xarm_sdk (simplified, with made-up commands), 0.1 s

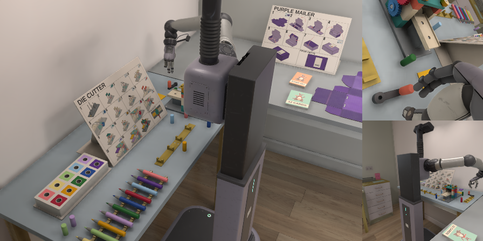R 414 -391 92, 5 -6 -100, -36 93 -8, 25, tips 13 21 104, 20 58 105, 5 58 105, -8 34 56. Base. Camera -410 1082 1007, 37 -72 -59, -89 -46 0
arm.set_servo_cartesian([413.7, -390.9, 92.2, -175.5, 1.3, -158.9])
arm.set_gripper_position(259)
arm.move_thumb(13.0, 20.8, 104.2)
arm.move_index(19.6, 57.8, 105.0)
arm.move_middle(5.3, 58.1, 105.2)
arm.move_ring(-8.4, 34.0, 55.8)
base.move(0.0, 0.0, 0.0)

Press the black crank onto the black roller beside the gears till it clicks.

arm.set_servo_cartesian([404.3, -398.1, 84.4, -179.1, 6.8, -145.6])
arm.set_gripper_position(258)
arm.move_thumb(12.8, 20.5, 104.2)
arm.move_index(19.6, 57.9, 104.9)
arm.move_middle(5.3, 57.6, 105.3)
arm.move_ring(-8.4, 34.0, 55.9)
